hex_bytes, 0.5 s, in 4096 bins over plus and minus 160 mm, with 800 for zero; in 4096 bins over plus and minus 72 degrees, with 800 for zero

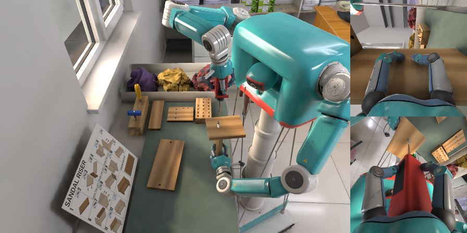R 141 600 804, 19 97 18, 8 -20 98, 36, tips 0 -33 122, 38 0 122, 0 16 122, -11 0 123. L 130 955 807, -9 -1 100, 70 71 7, 19, tips 0 19 121, 20 0 122, 0 -14 122, -13 0 122. Base. Camera 1090, -5 68 73, 100 7 0

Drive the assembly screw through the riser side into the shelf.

8367C78F5800800800D4780080080080080080080080F814800800800800800800800800800F738008008008008008008008017F3800800800800800800
